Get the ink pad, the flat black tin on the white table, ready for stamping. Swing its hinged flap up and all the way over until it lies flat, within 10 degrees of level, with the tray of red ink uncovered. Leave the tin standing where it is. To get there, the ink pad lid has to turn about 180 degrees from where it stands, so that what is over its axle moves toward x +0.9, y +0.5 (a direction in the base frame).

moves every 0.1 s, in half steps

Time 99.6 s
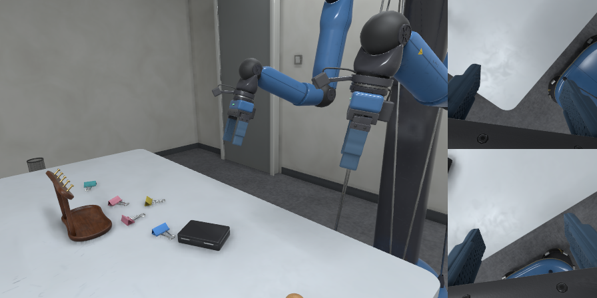C516 R504555471470594482471510595094e590524516 L560545384481598502539505592094e636516420

hold
R498488491500504500500 L500488500499500504500
R494470477501508502500 L498470499496500507500
R488450463505514504500 L498452499494500513500
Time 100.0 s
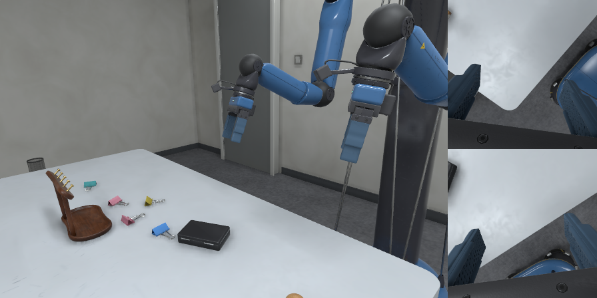C516 R504551467469594484476508597094e588524515 L560540384477597500538509592094e636516420

R483434449505518504500 L497436497491500516500
R482426441505520505500 L495426496491500518500
R480424438505522505500 L494424498490500520500
R480426438505522505500 L495424496490500520500
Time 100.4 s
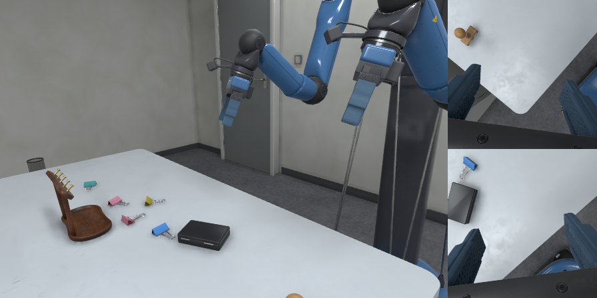C516 R499534454463593493491504600094e577520503 L559524384463593493536521591094e637516420

R480428438505522505500 L495424496490500520500
R481430436504522507500 L494424498490500520500
R479432434504520507500 L496424499490500520500
R478434431504520507500 L497422497490500520500
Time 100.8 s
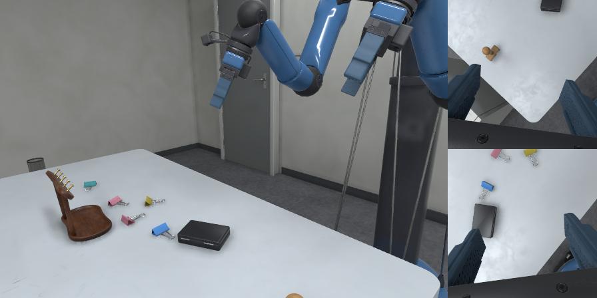C516 R495519440458591503508500600094e567511488 L558506383449585486532534588094e635515419

R479434429502522509500 L495424496490500520500
R479436427502522509500 L496436499493500517500
R477440427504520509500 L498452499494500513500
R476444424503520511500 L499472498
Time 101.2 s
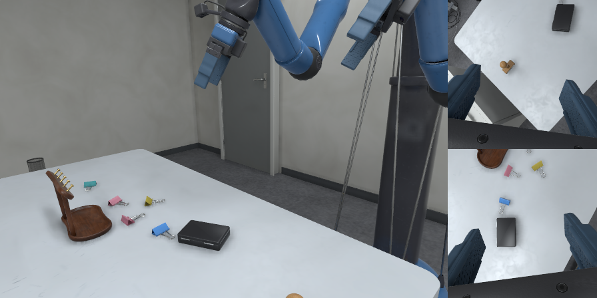C516 R490505423453587513525499597094e560497471 L557494383439577481527542586094e632514417

R477448421501520511500 L498490499
R481460430502516509500
R485472450500510506500
R492484471499506504500
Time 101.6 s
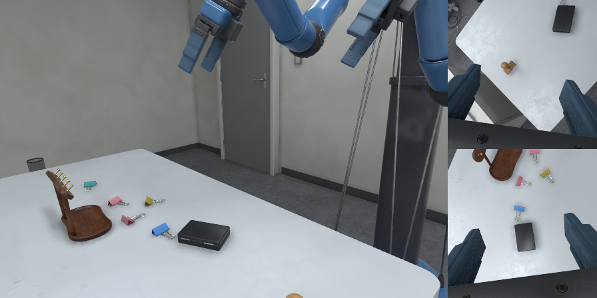C516 R486497409450584520536499593094e557481459 L557493382440577481527542586094e632513417

hold
R500500500499500502500 L501498502
hold
L500500500499500502500
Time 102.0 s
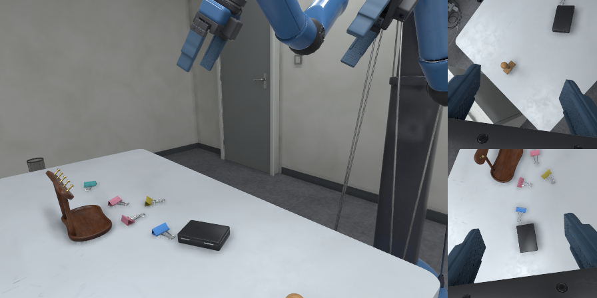C516 R486497409449584520537500593094e557480457 L557493383439577481527542586094e632513417

R500502500 L501502498
R500508500e499510502 L502506501e500508500
R501514502e500516500 L502514501e498514499
R501520502e500524500 L500522500e498522499
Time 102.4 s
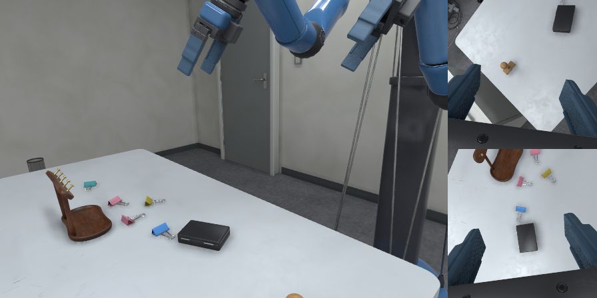C516 R486500409449584520536500593094e557482458 L557495382439577481527543586094e632515417

R500528500e500528500 L500528500e498528499
R500536500e500536500 L499534502e498536499
R500540500e500540500 L500540500e500540500
R500546500e499544502 L500546500e503542503
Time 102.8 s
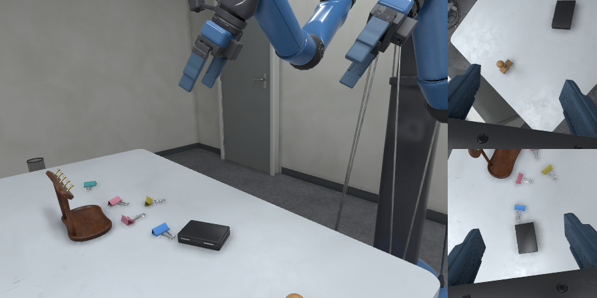C516 R486508409449584520536500593094e557489458 L557504382439577481527543586094e632523417

R500550500e501544502 L500550500e505544504
R500546500e501544502 L500546500e503542503
R500540500e500540500 L502540501e500540500
R502540501e500542500 L502540501e500540500
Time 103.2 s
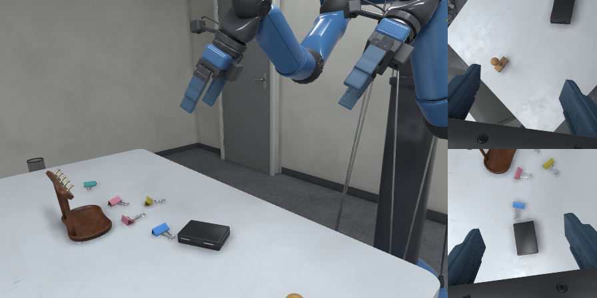C516 R485519409449584520536500593094e557499458 L557514383439577481527543586094e633533417

R502540501e500542500 L500540500e500540500
R500536500e500540500 L500536500e496538499
R500538500e500540500 L499538502e498538499
R499542502e500542500 L499542502e500540500
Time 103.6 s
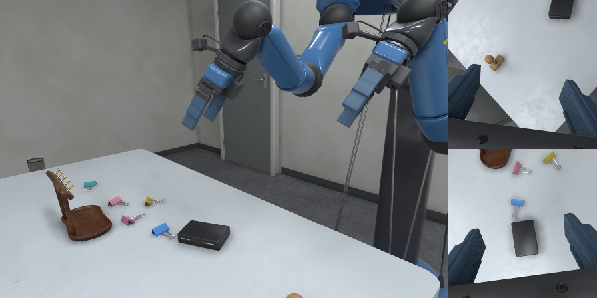C516 R486528409449584520536500593094e557508458 L557524383439577481527543586094e633542417

R500542500e500542500 L500544500e500542500
R500540500e500542500 L500540500e498540499
R502540501e500542500 L500540500e500540500
R502538501e500540500 L502538501e500538500
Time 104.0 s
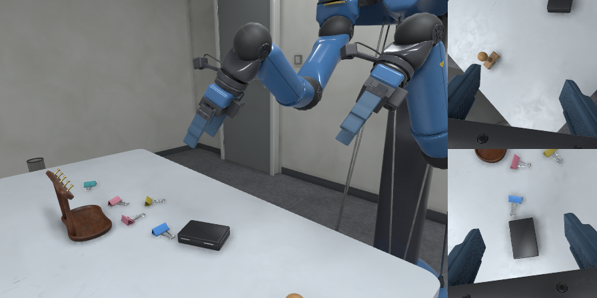C516 R486537409449584520536500593094e557518458 L557533383439577481527543586094e633551418

R500538500e500540500 L502538501e498538499
R500540500e500540500 L500540500e498540499
R500540500e500542500 L500540500e498540499
R500540500e500542500 L500540500e500540500
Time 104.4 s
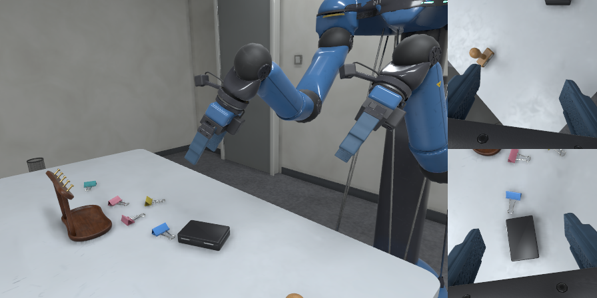C516 R486546409449584520536500593094e557527458 L557542383439577481527543586094e633561417

R500538500e500540500 L500538500e498540499
R502540501e500542500 L502540501e500540500
R501542502e499542502 L502542501e500540500
R500538500e500540500 L500540500e498540499
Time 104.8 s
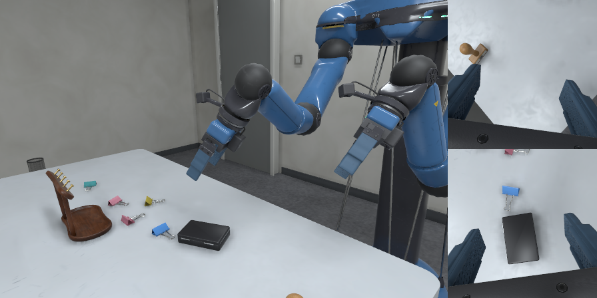C516 R486556409449584520536500593094e557536458 L557552382439577481527543586094e633570417

R500540500e500542500 L500540500e498540499
R500542500e500542500 L499542502e500540500
R500540500e500540500 L499540502e500540500
R500538500e500540500 L500540500e498540499
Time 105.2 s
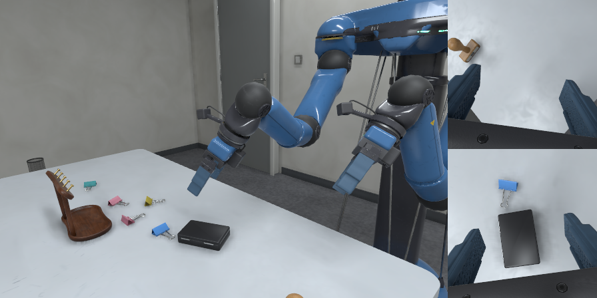C516 R486565409449584520536500593094e557545458 L557561383439577481527543586094e633579418

R500540500e500542500 L502540501e498540499
R500542500e500542500 L502540501e498540499
R502540501e500542500 L500540500e498540499
R501540502e500542500 L500540500e500540500
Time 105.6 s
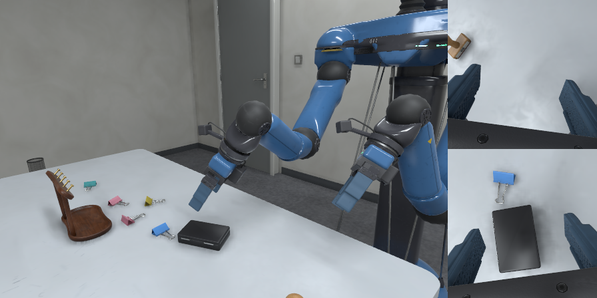C516 R486574409449584520536500593094e557555458 L557570383439577481527543586094e633589417

R500540500e500542500 L500540500e500540500
R500536500e498538499 L500536500e497538497
R500528500e499536498 L500528500e491534495
R500520500e498526499 L500520500e493526496
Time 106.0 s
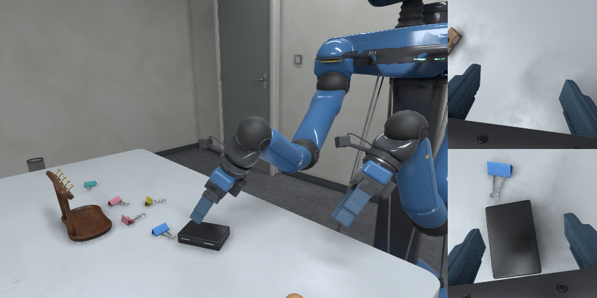C516 R486582409449584520536500593094e557563458 L557577382439577481527543586094e632597417

R500512500e500516500 L502514501e498514499
R500506500
hold
hold
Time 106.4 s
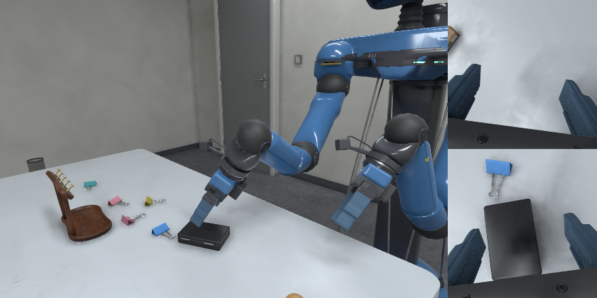C516 R486583409449584520536500593094e557565458 L557578383439577481527543586094e632599417

hold
R490520485504500509500
R482536470507502519500
R486536475507502519500
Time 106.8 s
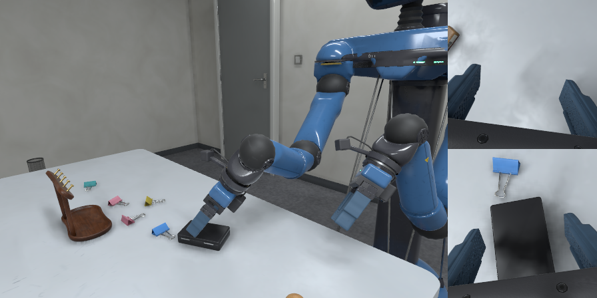C516 R483588405443578523537500593094e558564456 L557579383439577481527543586094e632599417

R493526490504500514500
R498514499 L499500502
hold
R500500500
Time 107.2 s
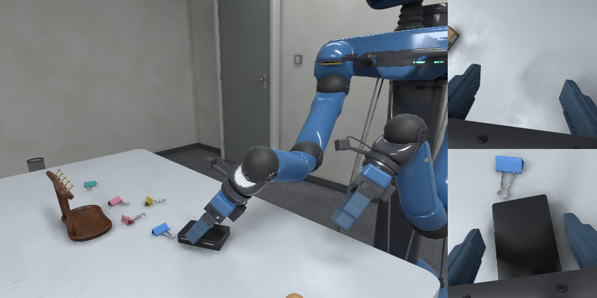C516 R482591404439576524537500593094e560565456 L557579383439577481527543586094e632599417

R500502500500500500473
hold
hold
hold
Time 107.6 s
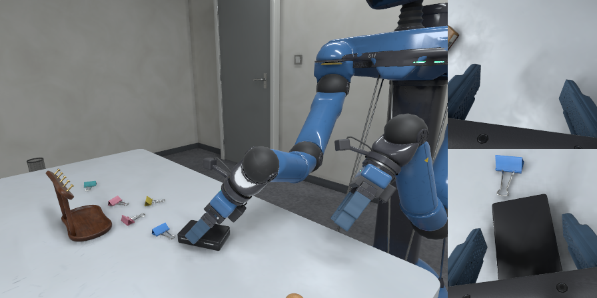C516 R482591404439576524537500593083e560565456 L557579383439577481527543586094e632599417

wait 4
R502498501500500500495
hold
hold
R500500500
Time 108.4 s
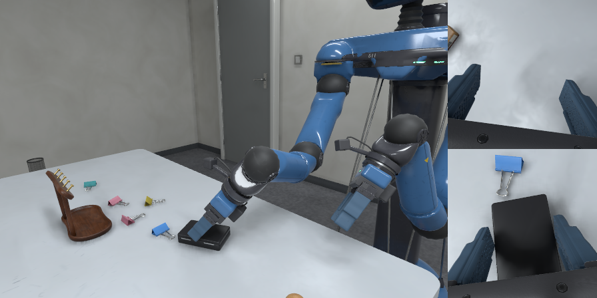C516 R483591404439576524537500593072e560565456 L557579383439577481527543586094e632599417

hold
hold
hold
R499496498509500496500
R499492498521500493500
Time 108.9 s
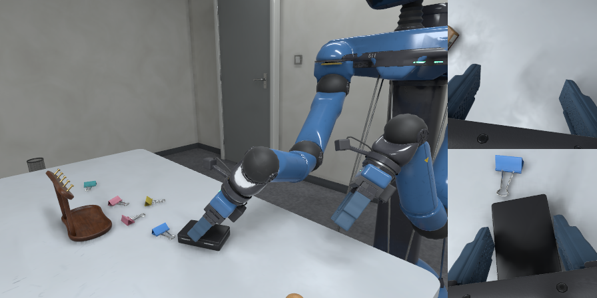C516 R482591404440576527537497593072e559563455 L557579383439577481527543586094e632599417

R499492496526500491500
R499492496524500490523
R501494498517500492500
R500496500507500496500
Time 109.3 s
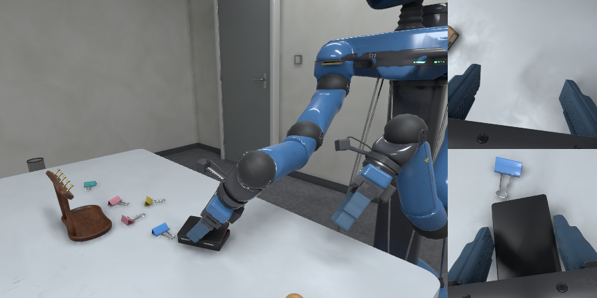C516 R482589403445573540537479591072e556546448 L557579383439577481527543586094e632599417

hold
hold
hold
hold
hold
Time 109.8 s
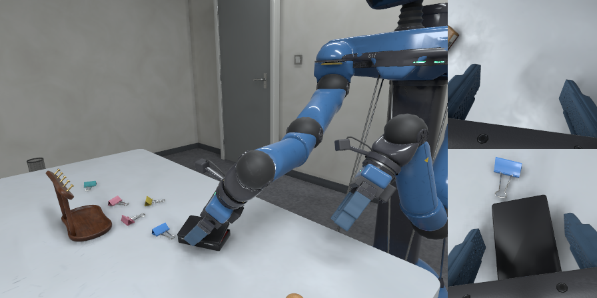C516 R482589403445574540537478590094e556545448 L557579383439577481527543586094e632599417

hold
R500500500492500498500
R500498500480498496500
R500496500473498499500
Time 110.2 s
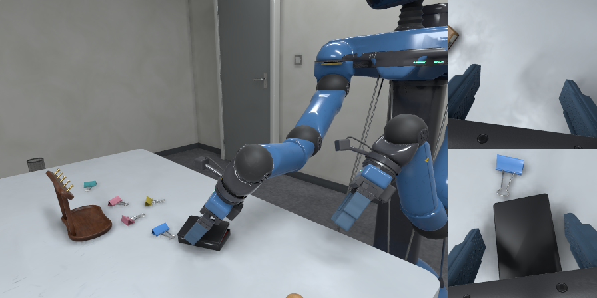C516 R482589403446578532536487593094e556552450 L557579383439577481527543586094e632599417

R500498500470498498500
R500496500468498497500
R498496499468500497500
R498496499468498497500
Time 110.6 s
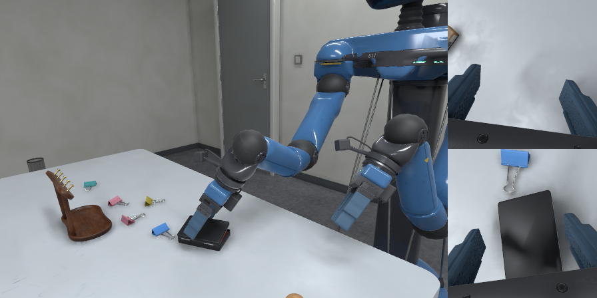C516 R482588403448585511534509593094e556564457 L557579383439577481527543586094e632599417

R498496499468498497500
R498496499468498497500
R499494498468498497500
R498494499468498497500
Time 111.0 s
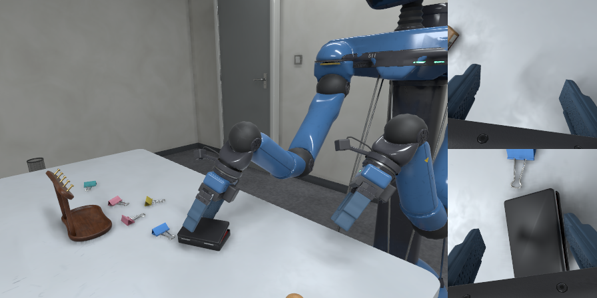C516 R482587403450586488533532589094e556572464 L557579383439577481527543586094e632599417

R498494499470498498500
R498496499473500499500
R498494499482500499500
R497488497490498499500
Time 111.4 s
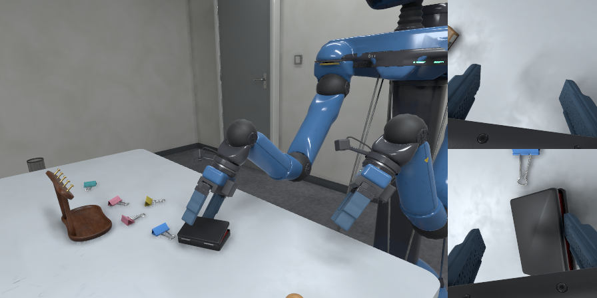C516 R481585402451583473533547582094e556578470 L557579383439577481527543586094e632599417

R499484496
R498480493
R496476491
R495472488
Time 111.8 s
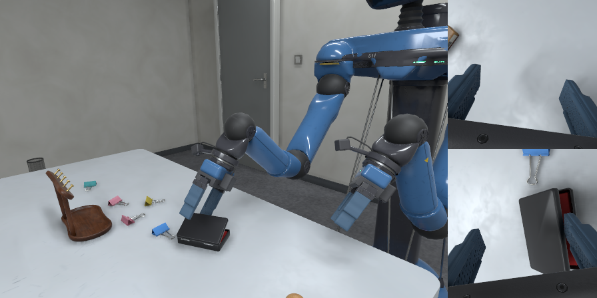C516 R480581401451583472533547582094e554575468 L557579383439577481527543586094e632599417

R494470484
R491468479
R489468472
R485468465
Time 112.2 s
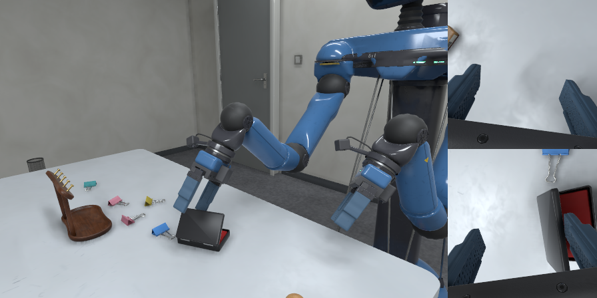C516 R478574395451583472533547582094e552568464 L557579383439577481527543586094e632599417

R483472458498500501500
R481480451496500501500
R478490446493500502500
R478502446493500504500
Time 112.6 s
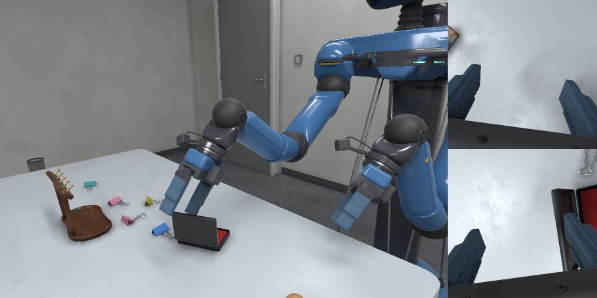C516 R473571384451581469533550580094e549557458 L557579383439577481527543586094e632599417

R479516448493500502500
R482528453493500502500
R484536460493500504500
R489540472
